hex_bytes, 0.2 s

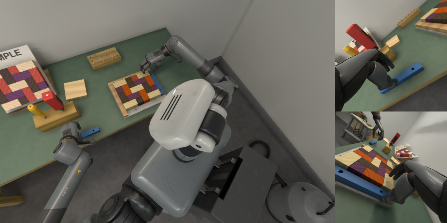R -23 836 626, -30 95 -12, -87 -32 -37, 60, tips 16 8 123, 27 84 125, 6 85 125, -13 40 66. L -344 839 233, -5 99 12, 47 13 -87, 33, tips 17 -22 123, 26 -71 125, 6 -71 124, -13 -40 67. Base. Camera 905, 9 91 40, 99 -10 0

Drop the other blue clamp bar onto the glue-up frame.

7F9832760800800800604800800800800800800800800800800800800800800800800800800A6C800800800800800800800800800800800800800800800
